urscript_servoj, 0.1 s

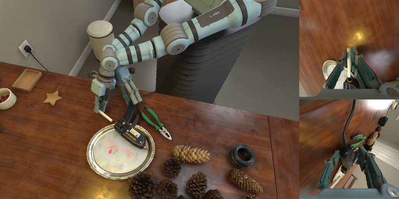R joints 46 -16 32 49 -73 -25, 484 125 41, 0 85 -52, -39 48 78, 52. L joints 60 -17 25 -24 -63 131, 626 85 47, 45 12 -89, -82 -33 -46, 9. Torso joints 302. Camera 643 530 723, -28 -46 -84, -86 52 0
servoj([0.8011, -0.2790, 0.5593, 0.8517, -1.2672, -0.4392]) # right
rq_move(145) # right
servoj([1.0453, -0.3024, 0.4441, -0.4175, -1.1031, 2.2855]) # left
rq_move(235) # left
set_torso([0.302])

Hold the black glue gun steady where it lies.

servoj([0.8015, -0.2849, 0.5463, 0.8505, -1.2477, -0.4409]) # right
rq_move(211) # right
servoj([1.0078, -0.2941, 0.5060, -0.4109, -1.1209, 2.2608]) # left
rq_move(255) # left
